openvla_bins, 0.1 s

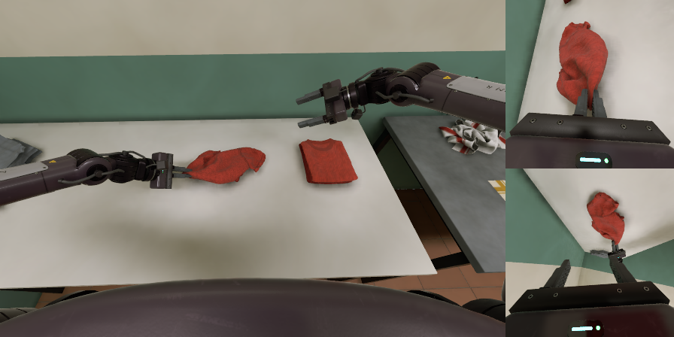R 150 -173 591, -85 16 50, -1 94 -33, 75. L -232 17 683, 57 9 81, -1 99 -11, 8. Base. Head 0 54. Camera 638, 0 -58 -82

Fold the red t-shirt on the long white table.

128 128 128 128 128 128 174 125 132 129 128 129 127 18 128 128 128 128 128
